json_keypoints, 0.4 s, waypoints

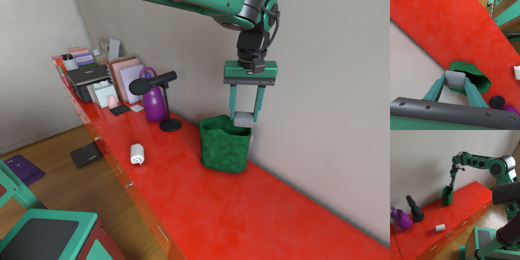R 763 455 920, 0 9 -100, -99 14 1, 57. Camera 672 -44 1228, -11 80 -59, 99 9 -6
{"arm": {"points": [762.2, 444.8, 1039.1, 800.9, 450.0, 919.3, 724.6, 460.7, 919.9]}}

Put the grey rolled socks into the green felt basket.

{"arm": {"points": [708.3, 497.3, 1040.8, 744.2, 494.4, 920.5, 671.3, 508.4, 921.3]}}
